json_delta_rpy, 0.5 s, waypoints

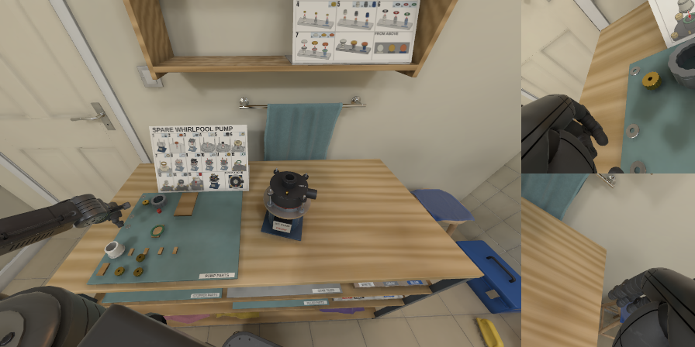R 418 -384 383, 0 0 -100, 100 0 0, 81, tips 13 -10 103, 18 89 104, 3 90 105, -11 90 102, -24 88 86. L 318 630 52, 0 0 -100, -58 -82 0, 14, tips 14 -20 91, 14 -58 92, 5 -37 62, -8 -33 55, -18 -33 50. Base. Head 18 42. Camera 131 26 613, 71 23 -67, 31 -95 0

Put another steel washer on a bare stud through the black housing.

{"right": {"position": {"x": 0.4, "y": 0.3, "z": -0.1}}, "left": {"position": {"x": 0.8, "y": -0.3, "z": -45.0}, "thumb": {"thumb_x": 0.0, "thumb_y": 0.3, "thumb_z": 0.0}, "index": {"index_x": -0.1, "index_y": 0.0, "index_z": -0.1}, "middle": {"middle_x": -0.3, "middle_y": -0.1, "middle_z": -0.7}, "ring": {"ring_x": 0.0, "ring_y": 0.0, "ring_z": -0.5}, "little": {"little_x": 0.1, "little_y": 0.0, "little_z": 0.1}}}
